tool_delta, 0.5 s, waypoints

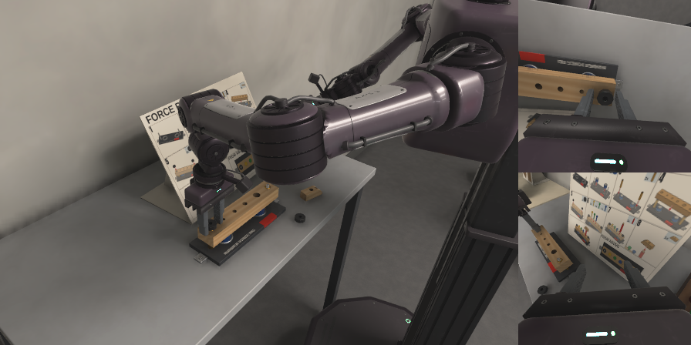R 105 526 1016, -80 58 -19, -23 0 97, 70. L -80 599 678, 1 100 0, -58 0 -82, 40. Base. Camera 684, 3 55 83, 100 -5 0

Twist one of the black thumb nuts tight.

R500500500 L500500500500500500460 B500500500
